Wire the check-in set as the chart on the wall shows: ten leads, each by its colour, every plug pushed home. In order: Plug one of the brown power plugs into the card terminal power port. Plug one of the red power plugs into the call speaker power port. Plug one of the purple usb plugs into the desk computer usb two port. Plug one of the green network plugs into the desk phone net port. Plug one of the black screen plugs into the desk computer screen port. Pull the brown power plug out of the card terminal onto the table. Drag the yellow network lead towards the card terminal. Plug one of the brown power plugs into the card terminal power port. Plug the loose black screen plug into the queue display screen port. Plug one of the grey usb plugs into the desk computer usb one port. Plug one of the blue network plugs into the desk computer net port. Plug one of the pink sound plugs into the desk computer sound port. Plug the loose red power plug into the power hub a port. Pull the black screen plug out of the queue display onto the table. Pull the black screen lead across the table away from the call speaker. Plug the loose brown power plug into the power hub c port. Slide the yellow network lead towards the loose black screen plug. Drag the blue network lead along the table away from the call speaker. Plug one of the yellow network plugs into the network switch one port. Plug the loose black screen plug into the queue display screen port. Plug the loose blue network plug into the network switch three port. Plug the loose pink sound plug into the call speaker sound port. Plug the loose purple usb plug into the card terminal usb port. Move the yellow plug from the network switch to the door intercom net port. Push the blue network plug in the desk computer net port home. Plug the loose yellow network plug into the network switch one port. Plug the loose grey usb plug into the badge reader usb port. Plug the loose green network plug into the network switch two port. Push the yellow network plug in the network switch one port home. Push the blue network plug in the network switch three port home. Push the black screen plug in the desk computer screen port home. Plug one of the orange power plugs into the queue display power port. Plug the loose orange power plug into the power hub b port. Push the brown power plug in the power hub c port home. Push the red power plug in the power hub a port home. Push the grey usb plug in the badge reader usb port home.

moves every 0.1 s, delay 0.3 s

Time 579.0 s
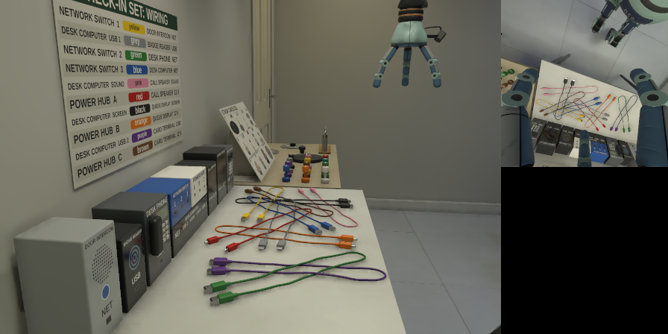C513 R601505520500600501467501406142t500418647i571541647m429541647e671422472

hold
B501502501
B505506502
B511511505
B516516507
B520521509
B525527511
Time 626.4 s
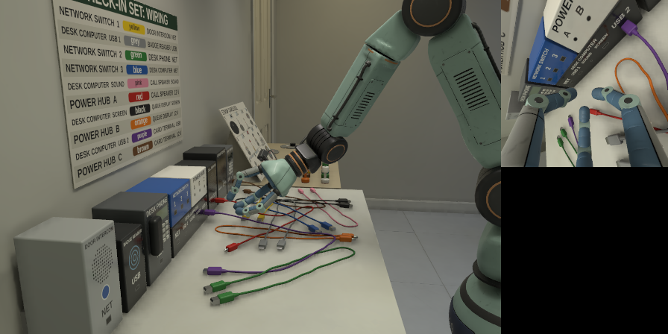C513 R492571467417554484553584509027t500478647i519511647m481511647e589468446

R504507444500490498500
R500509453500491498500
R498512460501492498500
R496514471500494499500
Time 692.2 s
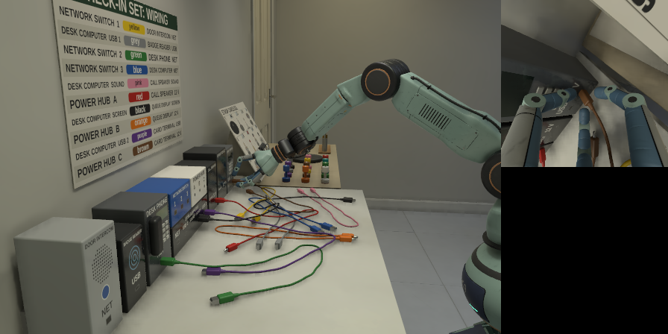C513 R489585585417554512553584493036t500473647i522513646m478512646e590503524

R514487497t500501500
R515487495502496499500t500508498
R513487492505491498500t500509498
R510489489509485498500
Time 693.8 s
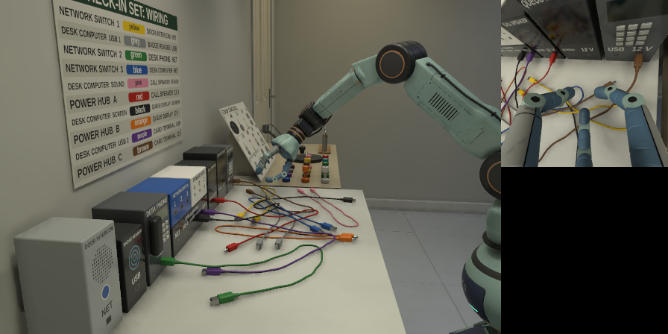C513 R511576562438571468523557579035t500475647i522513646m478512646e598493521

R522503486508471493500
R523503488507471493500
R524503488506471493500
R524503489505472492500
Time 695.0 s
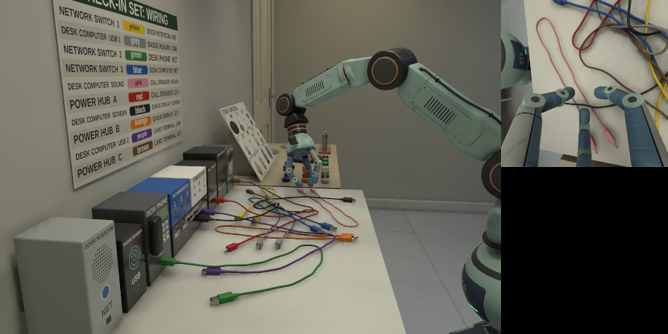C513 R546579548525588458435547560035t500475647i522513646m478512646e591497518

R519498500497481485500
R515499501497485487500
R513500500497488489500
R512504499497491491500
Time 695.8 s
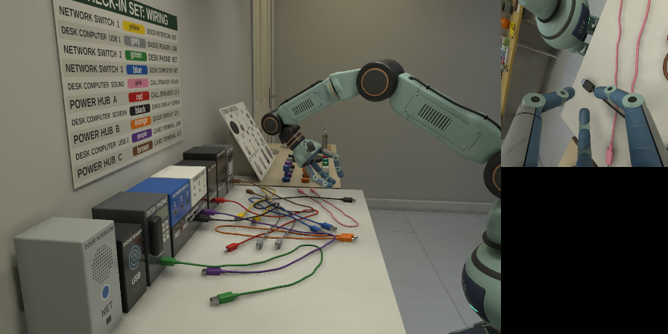C513 R563579548569568474436574523035t500475647i522513646m478512646e584504516

hold
R505508498500499500500
R511516497500498500500
R513518497500498500500
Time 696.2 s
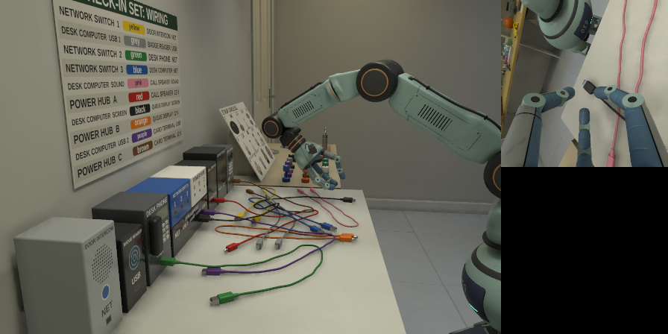C513 R563579548569567474437574523035t500475647i522513646m478512646e584504516

R511516497501498500500
R509513497
R508510497500499500500
R506506498
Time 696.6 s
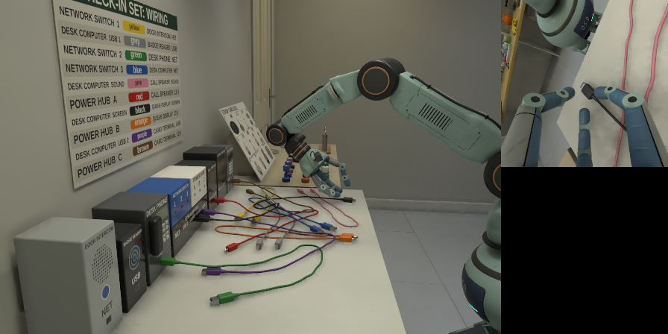C513 R569587547570567476437574522035t500475647i522513646m478512646e585503515

R504503499t500505500i496498500m504498500
R503503499
R501503500t500505500
R500503500t500505500i496498500m504498500
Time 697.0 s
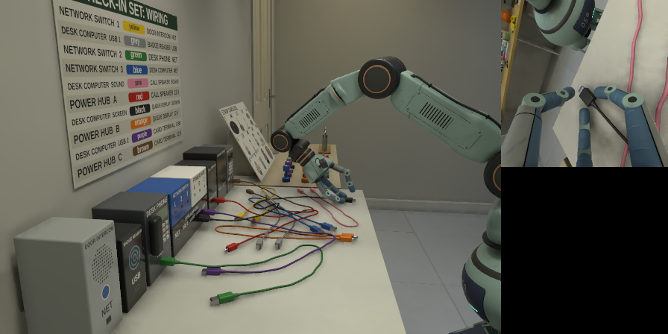C513 R571589546571567477436574521033t500476647i522512646m479512646e585502515

R500504500t500505500
R500505500t500505500i496499501m504499501
R500505500t500505500i501503501m499503501
Rt500505500
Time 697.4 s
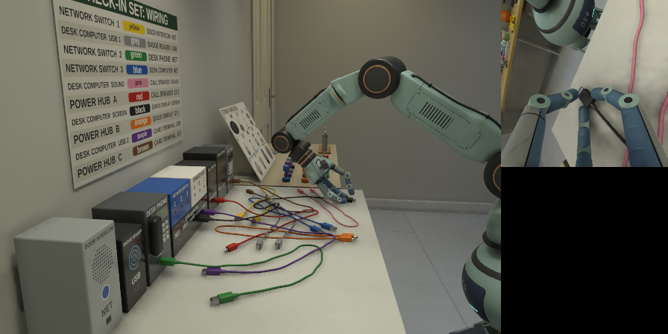C513 R571590546570567477436574521021t500483647i518508646m483508646e585502515

R501504500t500505500
R501504500t500505500
Rt500505500
Rt500503498i496502499m504502499
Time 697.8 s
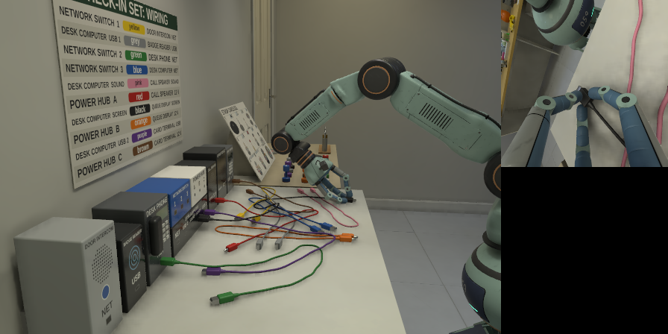C513 R571591546570567477436574521016t500489647i517505645m483505645e585503515

Rt500507495i489499496m511499496
Rt500511493i484495493m516495493
Rt500512493i484496493m516496493
Ri484496493
R500500500t500510494
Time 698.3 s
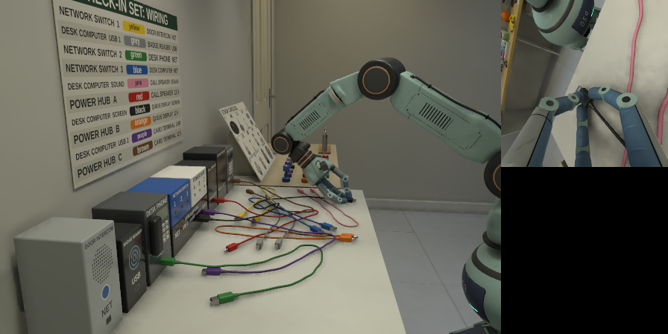C513 R571591546570567477436574521012t500492646i517505645m484504645e584503515

R499495500
R494485500t500508496m516496492
R488477499500501501500t500505498i483495491m517494491
R485479499501506507500t500504498m517494491
R484485499502513514500i482494491
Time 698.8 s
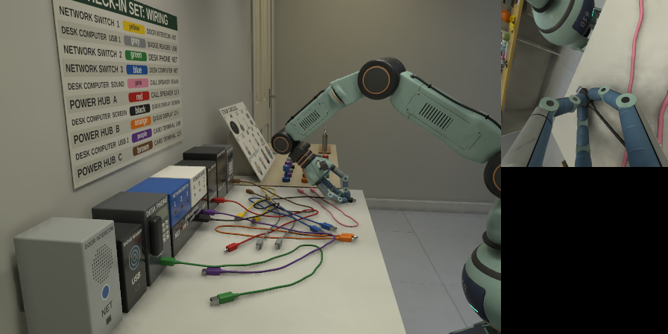C513 R571590546571567476437574521009t500496643i516506645m485505645e585502515

R483488499502518518500t500504498m517495491
R479490499502521520500i482495491
R477492499501524520500t500503498m518495491
R476494499499525518500
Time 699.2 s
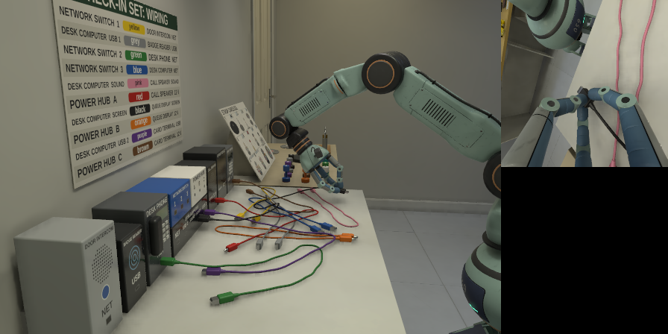C513 R562581545553579468429561534009t500496643i516506645m485505645e590496514

R476496499498526517500t500503499
R475497499497527516500
R476498498496528514500
R476499499495529513500m519496490
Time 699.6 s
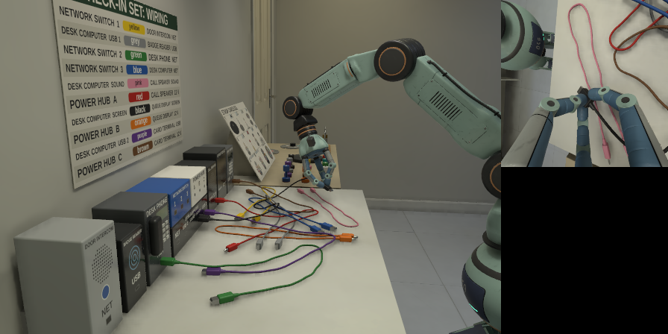C513 R552579544520588456431544557009t500496643i516506645m485505645e597489515

R476500499493529511500i481496490
R476501498492529510500
R476502498491529508500t500502499i482496491m518496491
R477502499491529507500i482496491
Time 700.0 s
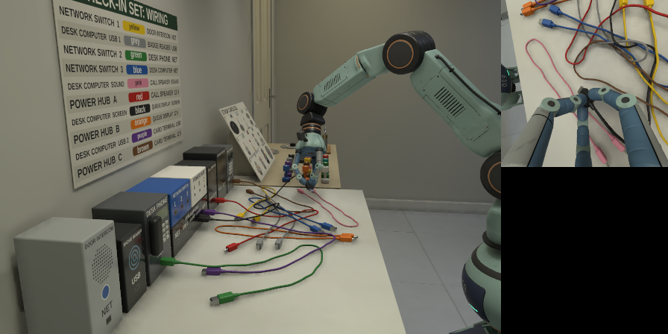C513 R540578544483585451452536580009t500496644i516506645m485506645e602486515

R476503499490529506500
R476503498490529505500
R476504498489529504500m519497491
R477504498488529503500i481497491
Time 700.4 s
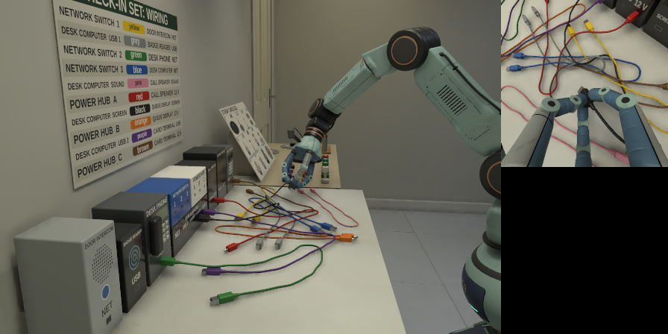C513 R527578543449573455489546588009t500496644i516506645m485506645e603484514

R476505498488529503500t500501500
R476505497487529502500
R476505498487528501500m519497490
R476506499487528501500
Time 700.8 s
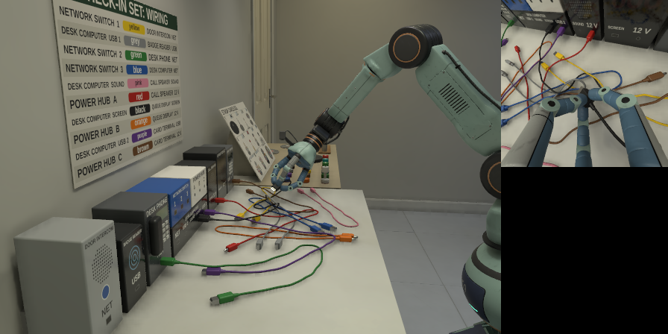C513 R518579543431565468519559579009t500496644i516506645m485506645e603483511

R476506498486528501500
R476506498485528501500
R477506499485526500500m520497490
R478506499486525500500t500508495i484493492m516494492
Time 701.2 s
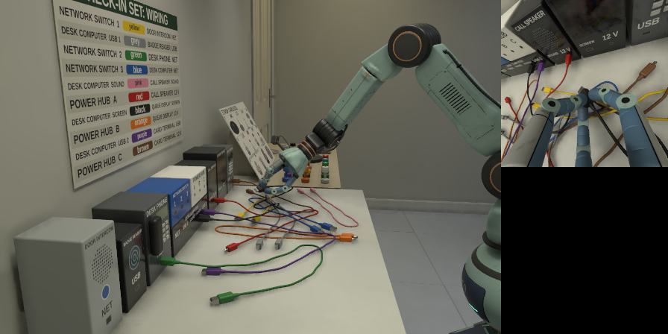C513 R505581543419558490548575546009t500496644i516507645m485506645e600483507

R480505499487522501500
R482505499488519501500t500507496
R483504500490515501500
R483504501492512501500
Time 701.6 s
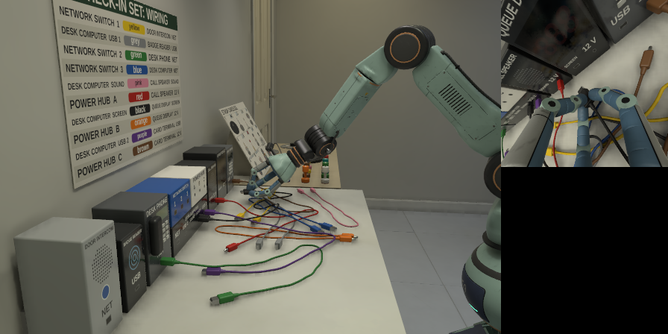C513 R496583544418557506557581514009t500497644i516506645m485506645e595485503

R483503502496507501500
R485502502
R490500501
R496500501
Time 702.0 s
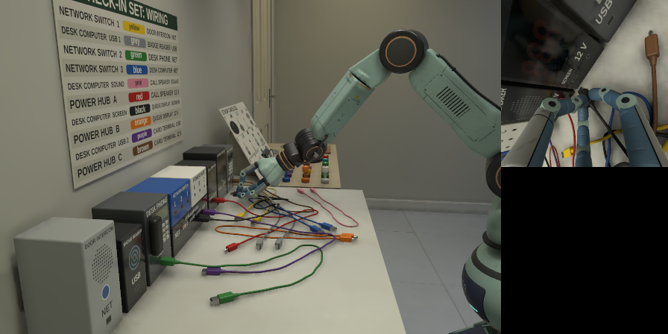C513 R488585544419557515556582490009t500497643i516506645m485506645e591488502

hold
hold
hold
hold
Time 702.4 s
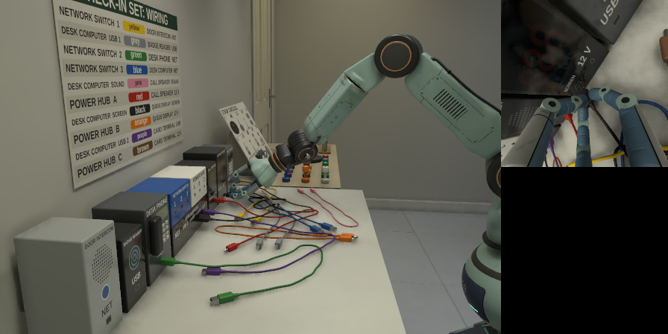C513 R485585545419557515556582490009t500497643i516506645m485506645e590489502

R500498502
R499497503501500500500
R497497502
R496499501
R496501500
R497503499
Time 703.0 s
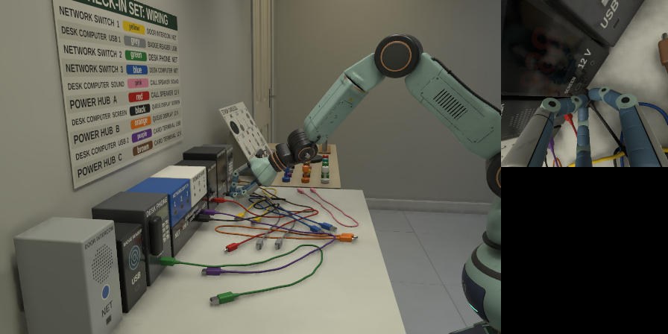C513 R485584546419557515556582490009t500497643i516506645m485506645e590489503

R497503499
R497502499
R497501499
R497500500
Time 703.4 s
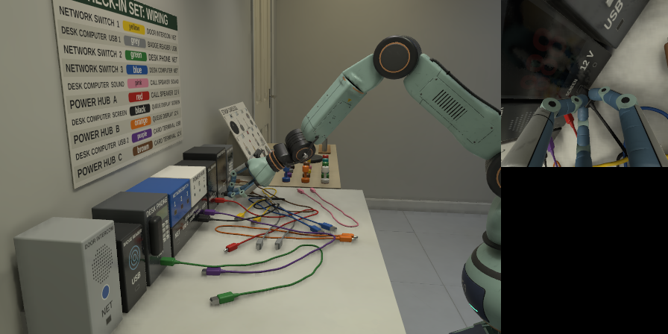C513 R484585545419557515556582490009t500497643i516506645m485506645e589491503

hold
R497500501
hold
R498501500
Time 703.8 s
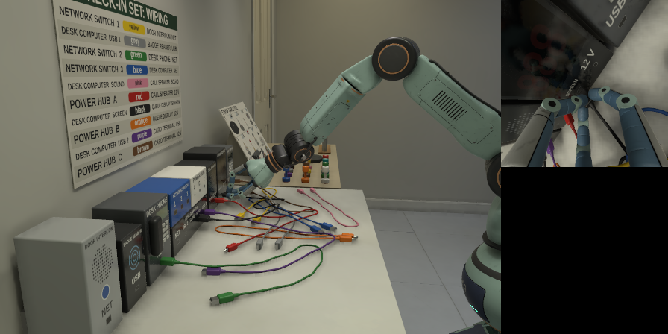C513 R483585545419557516556582490009t500498643i516506645m485506645e588491503

hold
hold
Rt500508495i481492489m519491489
R497500500t500512492i475488485m525488485
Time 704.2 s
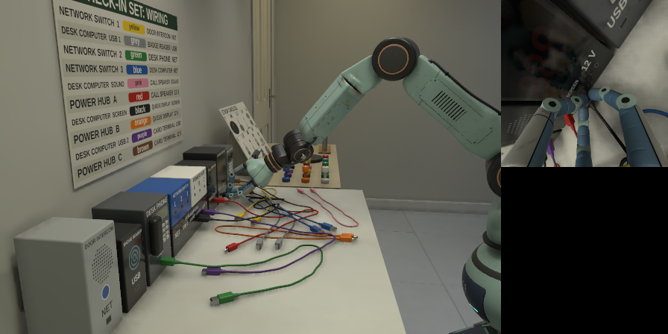C513 R482585545419557516556582490008t500498643i516506645m485506645e588491503

R496500501t500513492i474488484m525488484
R495501501t500512492m526487483
R494501501
R493501501
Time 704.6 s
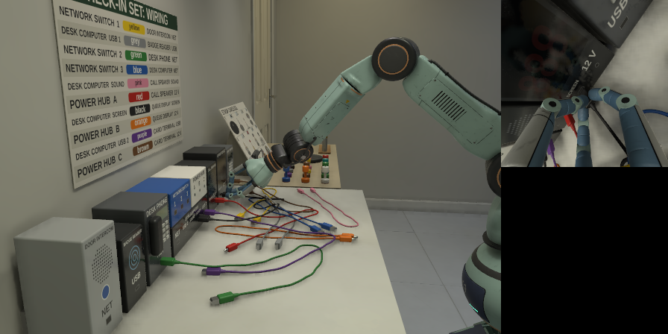C513 R482585545419557516556582490007t500499642i516506645m485506645e588491503

R492501501i474487483
R491501501t500510493
R491502501
R491502501t500507496m527488483
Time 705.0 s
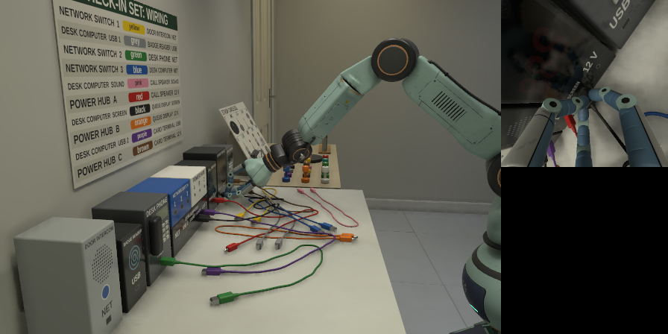C513 R481585546419557516556582490007t500501641i516507645m485506645e588492503

hold
Rt500509494i475488484m525489484
R497502500
R500502500
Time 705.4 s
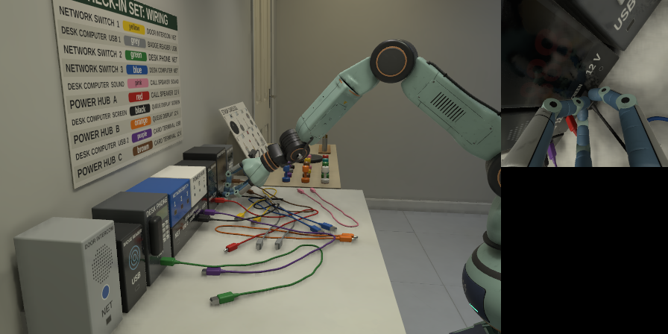C513 R480585546419557516556582490007t500501641i516506645m485505645e587492503

R500502500
R500502500
hold
hold
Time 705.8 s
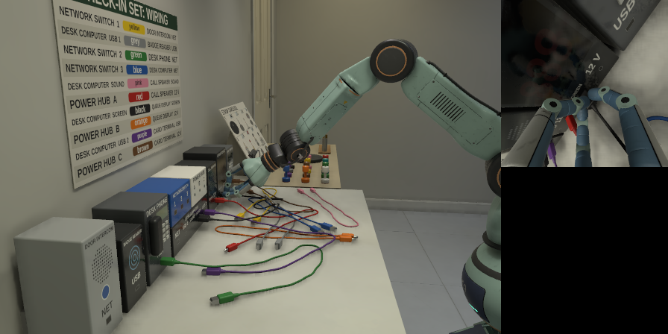C513 R480585546419557516556582491006t500501641i516506645m485505645e587492503

Rt500508495i481493490m518493490
Rt500502499i494498498m506498498
Rt500499500i501501500m499501500
Rt500497500i503502500m497502500
Rt500493501i504503500m496503500
Rt500477503i510508500m490508500
Rt500472504i508508501m492508501
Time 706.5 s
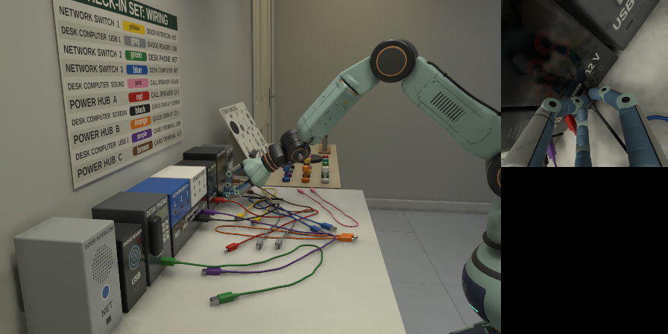C513 R480585546419556516556583491010t500499642i518506645m483505646e587492503

Rt500482503i503504501m498504501
Ri498500501m501501501
Rt500492504
Rt500491504m501500500
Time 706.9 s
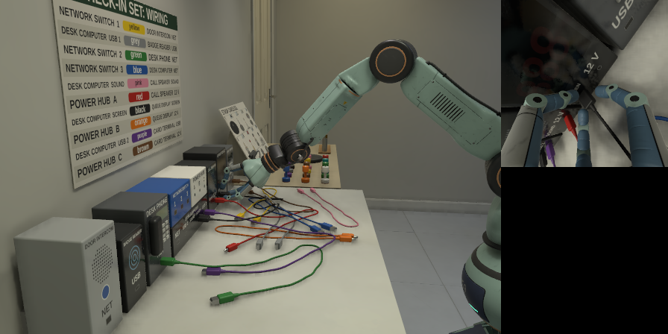C513 R481585546419557516556582490037t500479643i526514646m475513646e587492503

R499499500t500489505i499500500
R500499499t500488505
R501499499t500488504
R503498499t500488504
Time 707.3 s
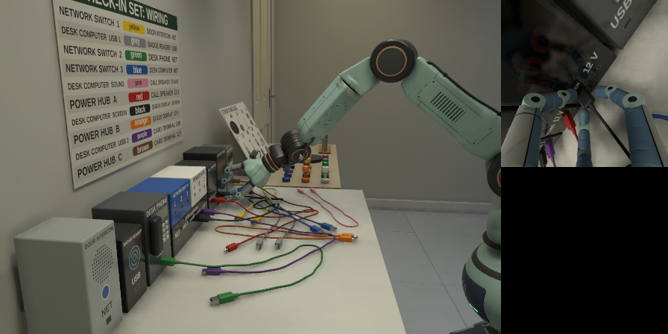C513 R481585546419557515556582490034t500478645i523513647m477513647e588492503

R506496499t500488503
R509494498
R512489498t500495501
R514487498t500508499i495498500m505498500
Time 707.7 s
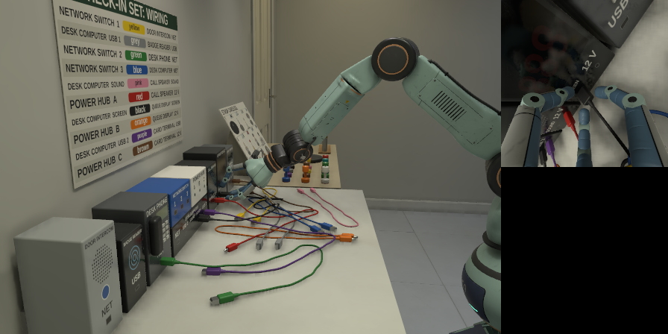C513 R483585545419557516556582490040t500470648i523513647m477513647e589491503

R515486497500497500500t500511498
R516488495500494500500t500511498i496498500m504498500
R516490494499490499500t500506498i497498499m503498499
R516491493498487498500t500509497i491495496m509495496
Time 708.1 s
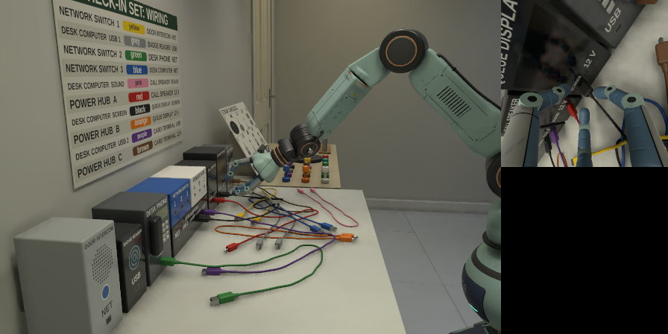C513 R489579544419556514556583492034t500472648i520512647m480512647e594485501

R516492491497485496500t500502500i500499500m500499500
R516492491497484494500i502501501m498501501
R517493490498483491500
R516494490499482489500
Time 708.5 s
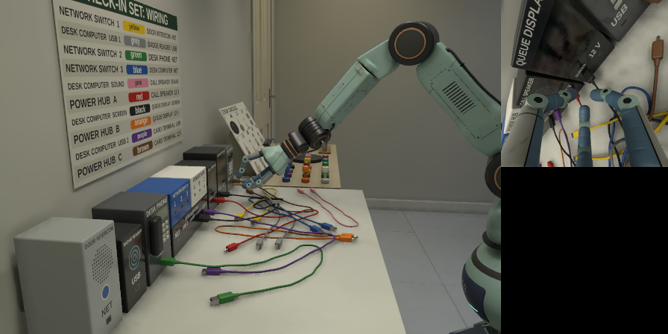C513 R496575540419559499559581500019t500481645i514508645m486508645e599482501

R515495490500483487500
R514495490502483484500
R513495490504483482500
R512496490507485480500
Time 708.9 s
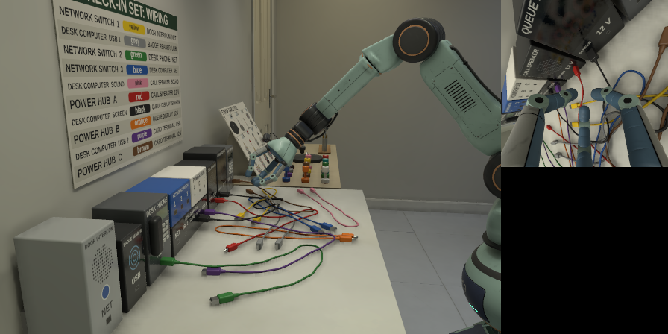C513 R503573535432570479569571515025t500479647i518510646m482510646e601480502

R512497489510486478500
R511498489512488478500
R509499491512490480500
R507500492513492482500
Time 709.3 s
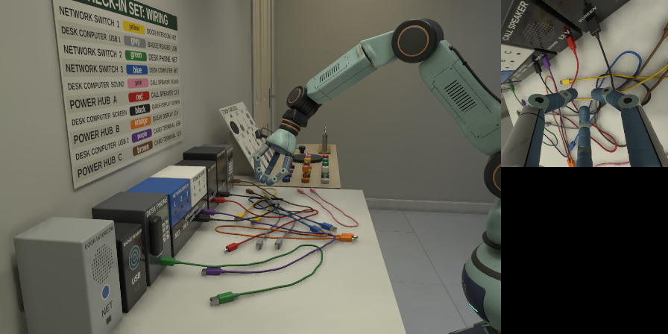C513 R510571531461589475580546538026t500479647i518510646m482510646e600481501

R505501493513494484500
R503501494512496487500
R502503496509497490500
R502504497507498493500
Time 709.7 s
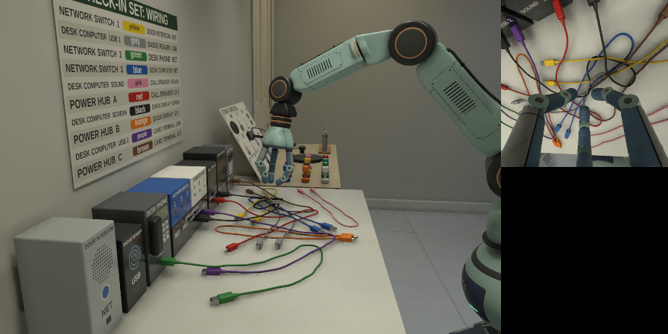C513 R515572528492599492583511554026t500479647i518510646m482510646e595483497

R501503498504499496500
hold
hold
R499501500t500502500i499500500m501500500
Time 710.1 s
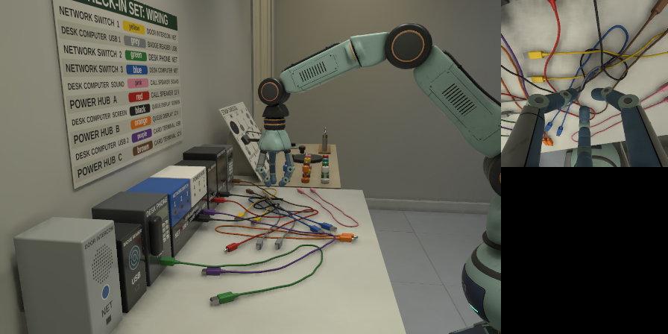C513 R516573527500600500582500557026t500479647i518510646m482510646e592485495

R496509504500499500500t500503499i497498499m503498499
R493517507500498501500t500506498i493496497m507496497
R493521507500497501500t500502499i498499499m502499499
R495519505t500504498i496498498m504498498
R497516503500498500500t500498501i503502502m497502502
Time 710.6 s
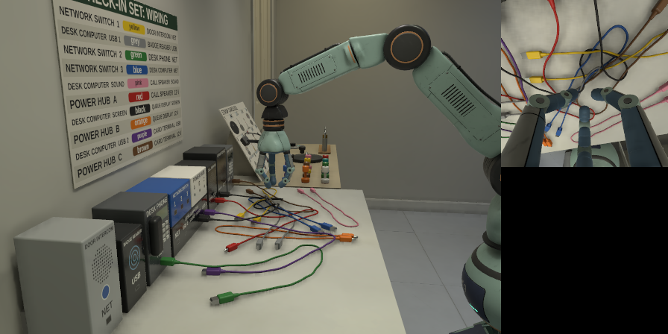C513 R515576528501600500582499558022t500481646i516509646m484509646e590487496

R499514502500498500500
R500511501
R500507500
hold
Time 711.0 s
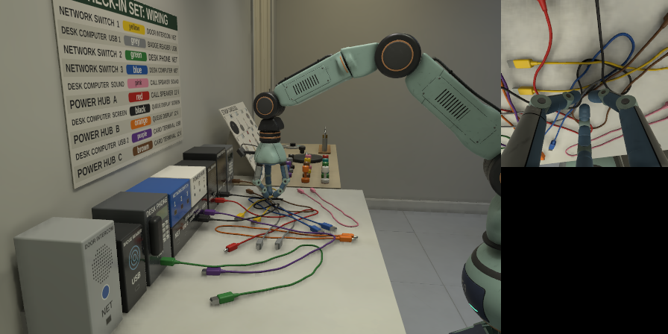C513 R513584530500600500580500560017t500484645i514508645m486508645e587490498

hold
Rt500504500i496498500m504498500
hold
Rt500504500i496497500m504497500
